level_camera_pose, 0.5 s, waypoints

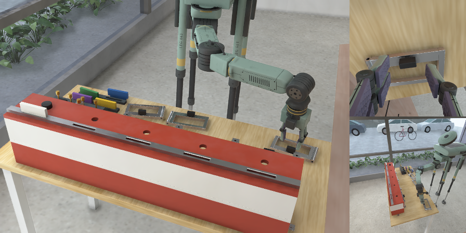R 431 832 1091, 13 97 20, -80 -2 59, 50. Base. Camera 1679, 1 56 83, 100 -2 0
R608708523513597520420498559050 B500500500

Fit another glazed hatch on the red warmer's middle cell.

R611710527520590538412500547050
